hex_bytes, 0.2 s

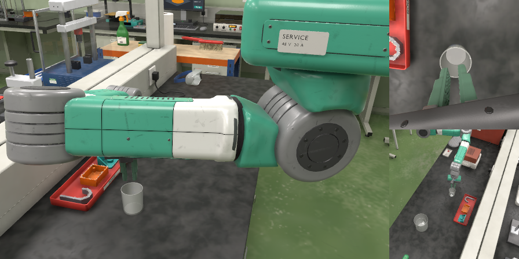R -164 525 787, -1 99 13, 99 0 10, 14. Camera 642, 1 44 90, 100 -2 0

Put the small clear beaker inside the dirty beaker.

7FA8138F3800800800DEA
